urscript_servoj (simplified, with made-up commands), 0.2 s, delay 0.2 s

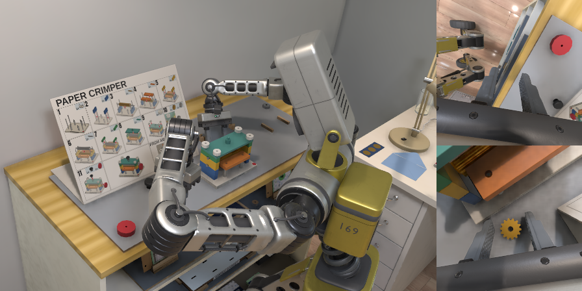R joints 88 49 -96 70 -63 97 61, 455 -286 29, -38 32 -87, 65 76 0, 48. L joints 115 51 -95 119 -69 95 -30, 359 184 170, 0 0 -100, 99 -14 0, 33. Torso joints 327. Base. Camera -96 1053 1016, 31 -77 -56, -89 -44 10
right: servoj([1.5307, 0.8607, -1.6800, 1.2198, -1.0927, 1.6852, 1.0612])
right: rq_move(145)
left: servoj([2.0085, 0.8941, -1.6572, 2.0719, -1.2071, 1.6616, -0.5274])
left: rq_move(179)
set_torso([0.327])
set_base([0.000, 0.000, 0.0000])

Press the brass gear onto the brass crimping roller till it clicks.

right: servoj([1.5229, 0.8560, -1.6812, 1.2144, -1.0953, 1.6785, 1.0573])
right: rq_move(237)
set_base([0.000, 0.000, 0.0002])
